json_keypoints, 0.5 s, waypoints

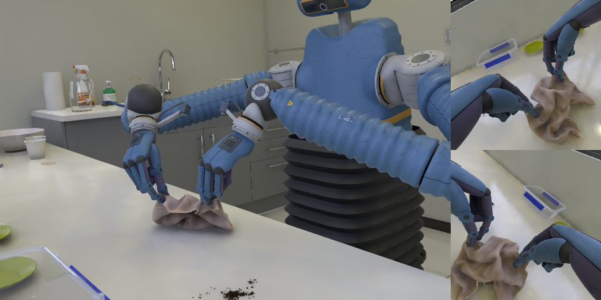R 731 27 82, -22 27 -94, 88 48 -7, 0, tips 16 32 145, 15 49 140, 7 37 70, -9 36 57. L 669 120 82, 0 -35 -94, -98 -19 7, 0, tips 16 -32 145, 15 -47 139, 7 -37 69, -9 -36 58. Camera 1171 830 344, -60 -78 -18, -79 61 -5
{"right": {"points": [757.2, -6.0, 194.7, 722.0, 22.1, 83.0, 739.5, 31.6, 81.6], "thumb": [16.1, 32.0, 144.8], "index": [15.0, 49.3, 140.0], "middle": [6.7, 36.8, 70.3], "ring": [-8.9, 35.7, 57.5]}, "left": {"points": [669.0, 161.8, 194.9, 659.1, 118.4, 83.1, 678.6, 122.3, 81.6], "thumb": [16.1, -31.8, 144.7], "index": [15.1, -47.3, 139.3], "middle": [6.8, -36.9, 69.4], "ring": [-8.8, -35.9, 58.2]}}

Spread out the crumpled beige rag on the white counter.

{"right": {"points": [665.6, -36.2, 274.6, 638.5, 0.2, 163.0, 657.9, 4.7, 161.6], "thumb": [18.0, 67.7, 137.8], "index": [20.0, 21.3, 125.0], "middle": [6.8, 36.7, 67.6], "ring": [-8.8, 35.7, 57.4]}, "left": {"points": [621.5, 176.9, 274.9, 607.2, 134.5, 163.0, 627.0, 136.2, 161.6], "thumb": [18.3, -66.2, 138.7], "index": [20.5, -21.5, 125.3], "middle": [6.8, -36.7, 66.7], "ring": [-8.8, -36.0, 58.1]}}
